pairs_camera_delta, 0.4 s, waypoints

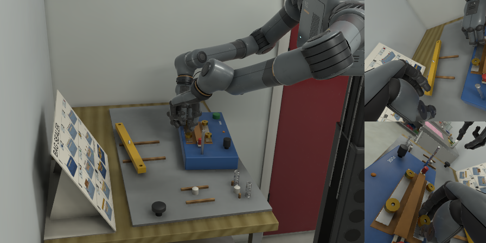R 18 -1 1730, -3 90 43, -7 43 -90, 14, tips 10 30 122, 25 59 124, 6 61 124, -13 41 59. L 9 9 1427, -3 90 44, 84 26 -48, 28, tips 17 -24 124, 26 -69 124, 6 -69 124, -13 -40 67. Base. Camera 840, 3 -90 -44

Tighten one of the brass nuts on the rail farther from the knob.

R: position x=-2 y=+0 z=+0 rotation rx=-0.2 ry=+11.4 rz=+5.8 grip=-14 thumb thumb_x=+16 thumb_y=+41 thumb_z=-21 index index_x=-2 index_y=-20 index_z=-9 middle middle_x=+0 middle_y=-21 middle_z=-11 ring ring_x=+0 ring_y=+1 ring_z=-2 | L: position x=+0 y=+1 z=+1 rotation rx=-0.1 ry=+0.1 rz=+0.1 grip=-1 thumb thumb_x=+0 thumb_y=+1 thumb_z=+0 index index_x=+0 index_y=+0 index_z=+0 middle middle_x=+0 middle_y=+0 middle_z=+0 ring ring_x=+0 ring_y=+0 ring_z=+0 | base forward=+0 left=+0 turn_left=+0.0
